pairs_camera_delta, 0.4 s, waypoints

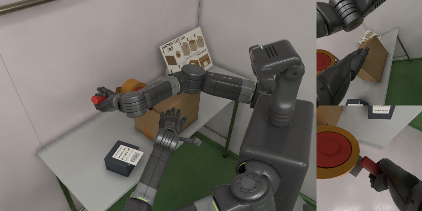R -211 -61 983, -52 -68 52, -43 73 53, 0, tips -2 46 118, 20 34 80, 6 36 73, -9 32 68, -20 32 77. L 64 116 1052, 7 47 88, -11 88 -46, 29, tips 56 -104 75, 27 -143 97, 4 -153 102, -17 -141 102, -40 -123 85. Base. Camera 1705, -2 -77 -64

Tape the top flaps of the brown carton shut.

R: position x=-11 y=+15 z=+3 rotation rx=+0.5 ry=+0.4 rz=-0.4 thumb thumb_x=+5 thumb_y=+17 thumb_z=-6 index index_x=+0 index_y=-1 index_z=-2 middle middle_x=-1 middle_y=+0 middle_z=-4 ring ring_x=+0 ring_y=+0 ring_z=-4 little little_x=+4 little_y=-3 little_z=-9 | L: position x=+0 y=+0 z=+0 grip=-1 thumb thumb_x=+0 thumb_y=+0 thumb_z=+0 index index_x=+0 index_y=+1 index_z=+0 middle middle_x=+0 middle_y=+0 middle_z=+0 ring ring_x=-1 ring_y=-3 ring_z=-4 little little_x=+0 little_y=+0 little_z=+0 | base forward=+0 left=+0 turn_left=+0.0
